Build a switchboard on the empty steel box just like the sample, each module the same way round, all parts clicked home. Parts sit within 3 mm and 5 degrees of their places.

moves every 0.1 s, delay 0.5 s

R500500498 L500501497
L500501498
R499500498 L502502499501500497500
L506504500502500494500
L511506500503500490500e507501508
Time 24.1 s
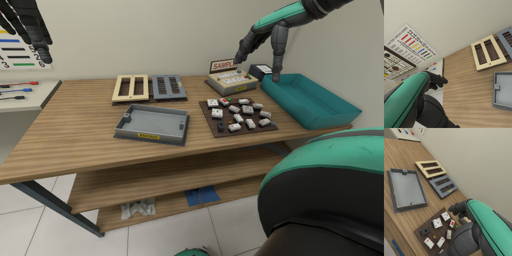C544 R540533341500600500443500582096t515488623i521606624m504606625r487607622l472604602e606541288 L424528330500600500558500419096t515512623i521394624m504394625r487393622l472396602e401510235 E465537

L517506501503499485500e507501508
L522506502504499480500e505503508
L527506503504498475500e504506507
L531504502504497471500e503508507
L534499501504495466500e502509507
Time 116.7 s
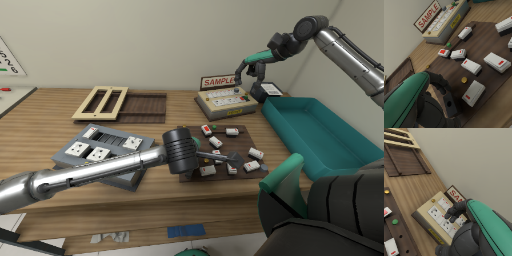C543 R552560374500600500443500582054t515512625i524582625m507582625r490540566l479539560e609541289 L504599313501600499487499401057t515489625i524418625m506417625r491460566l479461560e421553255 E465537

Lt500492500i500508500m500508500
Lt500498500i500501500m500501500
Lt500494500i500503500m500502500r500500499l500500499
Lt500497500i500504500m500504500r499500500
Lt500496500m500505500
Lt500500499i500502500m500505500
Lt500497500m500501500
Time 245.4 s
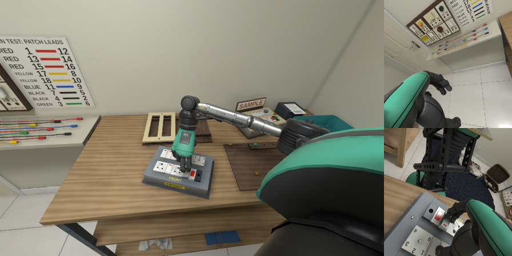C540 R498616340504599515477516404055t515512624i524582625m506581625r490540566l479539559e573565316 L336543229501600500559499419055t515488624i524419626m506418625r490460566l479461560e401522143 E465537

Rm500503501
hold
R502510501i500502501
R502506501m500504501
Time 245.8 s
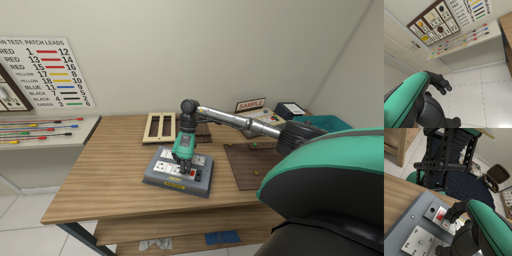C539 R498618340504599514477515404053t515512624i524580625m506580625r490540566l479539559e573566317 L336543229501600500559500419055t515488624i524419626m506418625r490460566l479461560e401522144 E465537

R502500501
R502493501m500504501
R502485500
R502483498m500499500
R501488498i500499500
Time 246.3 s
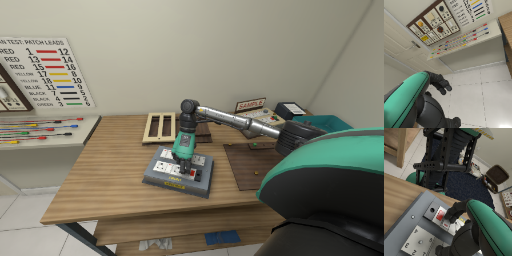C539 R498618340504599514477514404053t515512624i524580625m506580625r490540566l479539559e572566317 L336543229501600500559500419055t515488624i524419626m506418625r490460566l479461560e401522144 E465537

R501494498
Rm500499500
hold
hold
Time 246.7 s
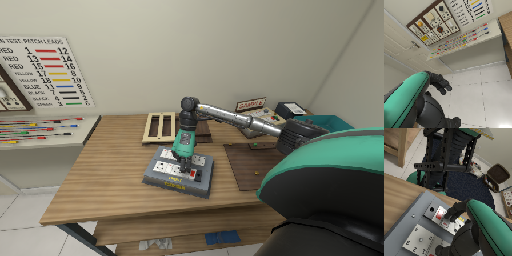C540 R498615340504599515477515404056t515512624i524582626m506584626r490540566l479539559e573564316 L336543229501600500559499419055t515488624i524419626m506418625r490460566l479461560e401522143 E465537

hold
B501497493
B501491482
B502484469
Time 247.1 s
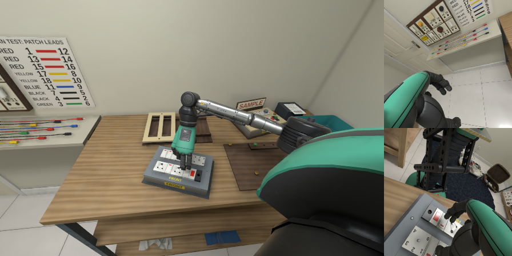C540 R499611340504599515477516404055t515512624i524582626m506582626r490540566l479539559e573564317 L336543229501600500559500419055t515488624i524419626m506418625r490460566l479461560e401522143 E465537

B503477457
B504471444
B504466435
B505463428
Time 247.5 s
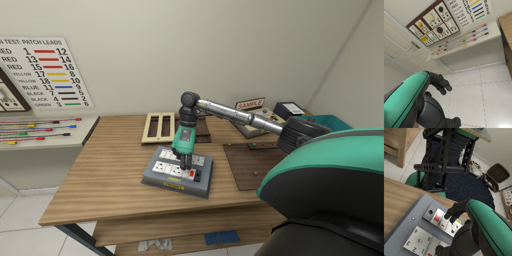C539 R499611341505599516477516404055t515512624i524581626m506582626r490540566l479539559e574564318 L336543229501600500559500419055t515488624i524419626m506418625r490460566l479461560e402522144 E465537

B505460423
B504459419
B504458419
B505459422
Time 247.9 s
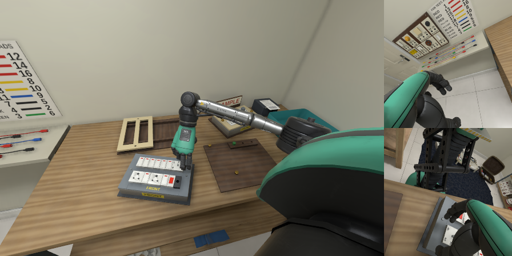C540 R499611340504599515477516404055t515512624i524581626m506582626r490540566l479539559e574564317 L336543229501600500559499419055t515488624i524419626m506418625r490460566l479461560e401522143 E465537

B505462427
B504466433
B504470442
B503476453
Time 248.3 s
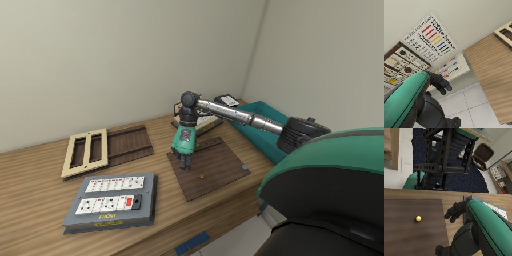C540 R499611340504599515477516404055t515512624i524581626m506582626r490540566l479539559e569564317 L336543229501600500559499419055t515488624i524419626m506418625r490460566l479461560e402522139 E465537

B502482465
B502489478
hold
hold
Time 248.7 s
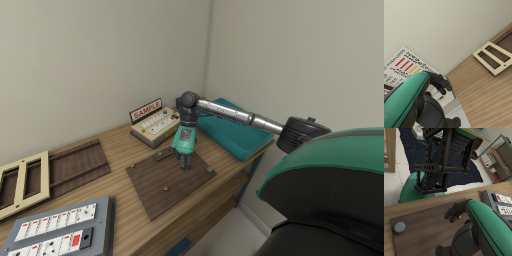C540 R498612340504599515477516404055t515512624i524581626m506582626r490540566l479539559e570563316 L336542229501600500559499419055t515488624i524419626m506418625r490460566l479461560e401522139 E465537

hold
hold
hold
hold
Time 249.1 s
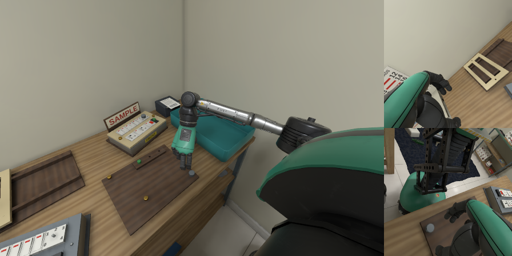C540 R498611340504599515477516404055t515512624i524581626m506582626r490540566l479539559e572563316 L336542229500600500559499419055t515488624i524419626m506418625r490460566l479461560e400522142 E465537

hold
hold
hold
R501500498 E509501
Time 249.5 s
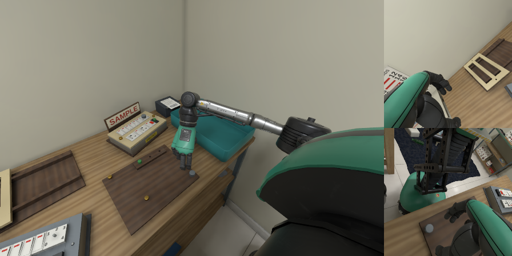C540 R499611340504599515477516404055t515512624i524581626m506582626r490540566l479539559e573564317 L336543229501600500559500419055t515488624i524419626m506418625r490460566l479461560e401522144 E465537

E530504
E561508
E594512
E624515
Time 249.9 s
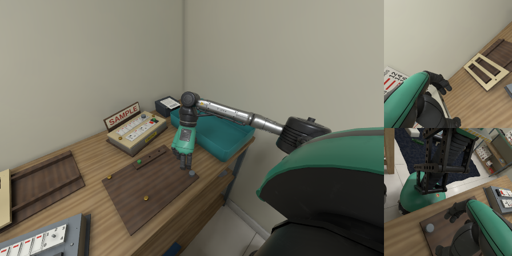C540 R499611340504599515477516404055t515512624i524581626m506582626r490540566l479539559e573564317 L336543229501600500559500419055t515488624i524419626m506418625r490460566l479461560e401522143 E465537

E646518
E660520
E663520
E657520
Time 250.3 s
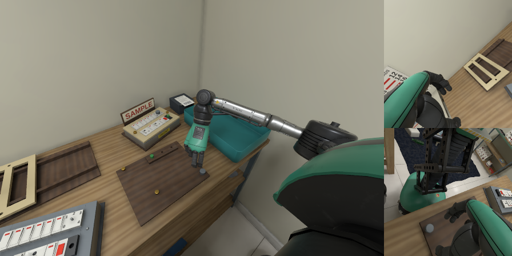C541 R520611338507599514459516410055t515512624i524581626m506582626r490540566l479539559e589563301 L339542260501600500542500409055t515488624i524419626m506418625r490460566l479461560e387521164 E476538

E641518
E617515
E585511
E550506
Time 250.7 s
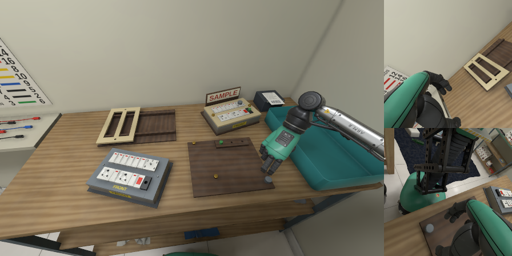C546 R582609304514599507414516451055t515512624i524581626m506582626r490540566l479539559e616561234 L389540348500600499481500402055t515488624i524419626m506418625r490460566l479461560e371519242 E512543

hold
hold
hold
hold
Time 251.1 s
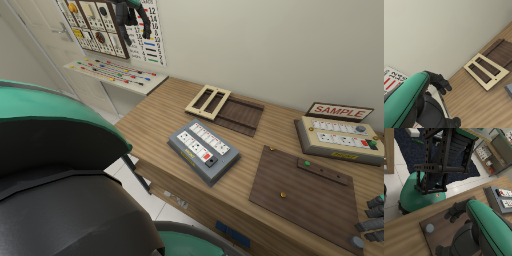C549 R608607256516599500401516498055t515512624i524581626m506582626r490540566l479539559e605560178 L459539385500600499437499423055t515488624i524419626m506418625r490460566l479461560e393518301 E540546

hold
hold
hold
Lt500503501i499496501m500506498
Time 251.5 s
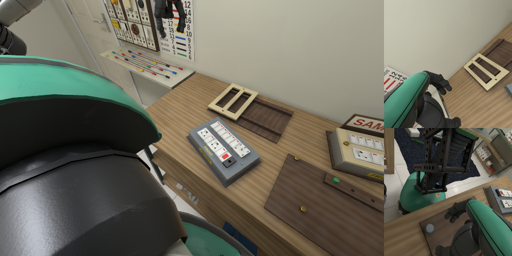C549 R611607243516599498402516510055t515512624i524581626m506582626r490540566l479539559e598559165 L479539389500600499428500431055t515488624i524419626m506418625r490460566l479461560e403518313 E547547

Lt500511501i496487501m499522487
Lt500518500i494481499m499533469
Lt500520498i494482497m500529456
Li495489497m501515465
hold
Lm500501494
Li499499500m500500497
hold
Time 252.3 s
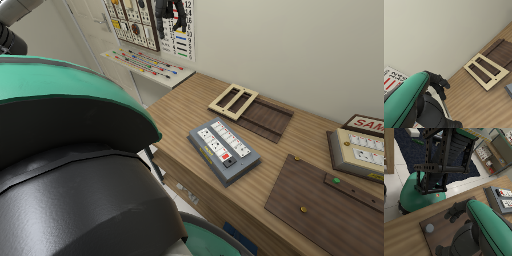C549 R611607243516599498402516510055t515512624i524581626m506582626r490540566l479539559e598559165 L479539389500600499428499431060t515499625i521406626m505441611r490460566l479461560e403518313 E547547

Rt500498500i499503500m500496498 Lm500500499
Rt500491501i497511501m499480489
Rt500483501i494519500m499466470
Rt501480499i494519498m500469461
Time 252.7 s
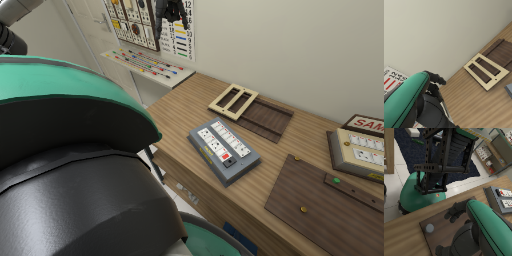C549 R611607243516599498402516510055t515512624i524581626m506582626r490540566l479539559e598559165 L479539389500600499428500431072t515512623i516395624m506456576r490460566l479461560e403518313 E547547

Rt501485498i495512497m501483463
Ri497505498m501495482
Rt500497499m500498493
Rm500500496
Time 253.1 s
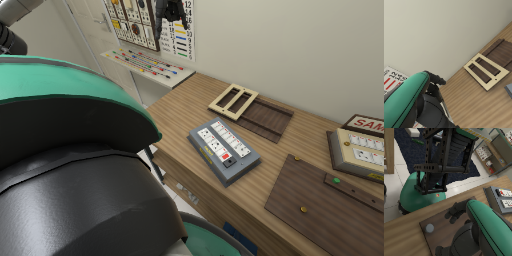C549 R611607243516599498402516510057t515506625i522589627m506568619r490540566l479539559e598559165 L479539389500600499428500431072t515512623i515394624m506456574r490460566l479461560e403518313 E547547

Rt500501501i500498501 L498502497t500498501i500502501
R499496498t500507501i500493501 L498508498t500493502i500507502
R499490498500501500500t500511501i500488501 L498516498t500488501i500511501
R500487496500504500500t500514501i500489500 L498529497t500488501i500512501
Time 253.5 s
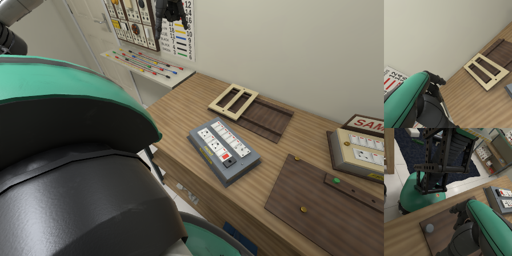C549 R611607243516599498402516510071t515488623i516605624m506543578r490540566l479539559e598559165 L479539389500600499428500431072t515512623i515394624m506456574r490460566l479461560e403518313 E547547

R501489494501507500500i500493499 L498539497t500491499i500508499
R503492490501512500500i500492500 L500548498500499499500t500492494i500509490
R505494488502516500500t500503498i500488500 L503553498500497499500t500490488i500511484
R507495486502519500500t500508500i500488500 L508555499500493498500t501489484i501510484
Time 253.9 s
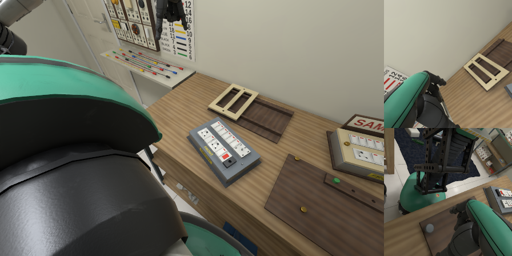C549 R611607243516599498402516510068t515489623i515602625m506544575r490540566l479539559e598559165 L479539389500600499428500431068t515510624i515398625m506456574r490460566l479461560e403517313 E547547

R506495485502520501500t500512500i500496500 L513554501501489498500t501491487i501510491
R506496485502521501500t500506500i499500500 L519548503501485497500t501493493i501503497
R506496485502521501500t500509499i501488498m500500499r500500499l500500499 L523542504501483496500t500497497i500503499
R507495485502521500500t500499500i500498500r500501500l500501500 L525535504501481495500t500495499i500503500
